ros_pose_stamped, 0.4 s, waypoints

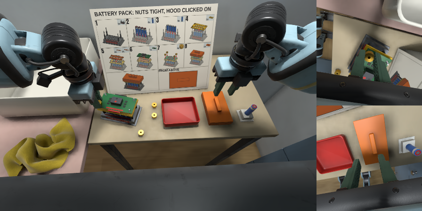R 461 -227 925, 1 0 -100, 1 -100 0, 36. L 461 181 896, 1 0 -100, 100 1 1, 18. Base. Head -3 58. Camera 183 -3 1297, 53 -3 -84, -5 -100 0
right_pose: {position: {x: 0.4607, y: -0.2265, z: 0.9255}, orientation: {x: 1.000, y: 0.006, z: 0.006, w: 0.002}}
right_gripper: {position: 0.0362}
left_pose: {position: {x: 0.4612, y: 0.1809, z: 0.8961}, orientation: {x: 0.703, y: 0.712, z: 0.004, w: 0.003}}
left_gripper: {position: 0.0180}
base: {forward: 0.0000, left: 0.0000, turn_left: 0.000}
head: {pan: -0.050, tilt: 1.006}

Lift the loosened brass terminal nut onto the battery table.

right_pose: {position: {x: 0.4607, y: -0.2264, z: 0.9255}, orientation: {x: 1.000, y: 0.006, z: 0.006, w: 0.002}}
left_pose: {position: {x: 0.4611, y: 0.1810, z: 0.9030}, orientation: {x: 0.701, y: 0.713, z: 0.003, w: 0.003}}
left_gripper: {position: 0.0121}
base: {forward: -0.0001, left: 0.0001, turn_left: 0.000}
head: {pan: -0.050, tilt: 1.004}
